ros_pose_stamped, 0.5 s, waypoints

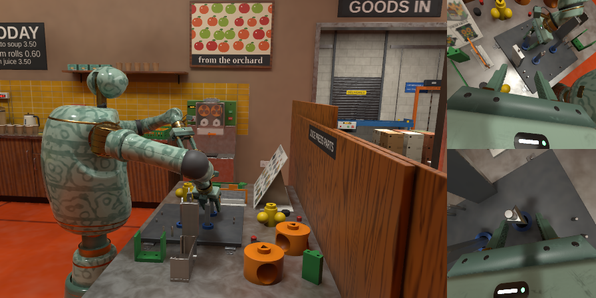R 475 -127 925, 39 37 -84, 70 -71 1, 58. L 446 91 1147, 17 -64 -75, -96 -27 0, 58. Base. Camera -41 -1369 1418, 41 90 -17, 91 -41 2
right_pose: {position: {x: 0.4754, y: -0.1267, z: 0.9251}, orientation: {x: -0.888, y: -0.364, z: -0.262, w: 0.100}}
right_gripper: {position: 0.0575}
left_pose: {position: {x: 0.4462, y: 0.0905, z: 1.1467}, orientation: {x: 0.745, y: -0.566, z: 0.280, w: 0.215}}
left_gripper: {position: 0.0575}
base: {forward: 0.0000, left: 0.0000, turn_left: 0.000}

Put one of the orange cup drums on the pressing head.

right_pose: {position: {x: 0.4804, y: -0.1400, z: 1.0451}, orientation: {x: -0.930, y: -0.263, z: -0.249, w: 0.065}}
right_gripper: {position: 0.0605}
left_pose: {position: {x: 0.4458, y: 0.0907, z: 1.1476}, orientation: {x: 0.745, y: -0.567, z: 0.282, w: 0.211}}
base: {forward: -0.0002, left: 0.0003, turn_left: 0.001}
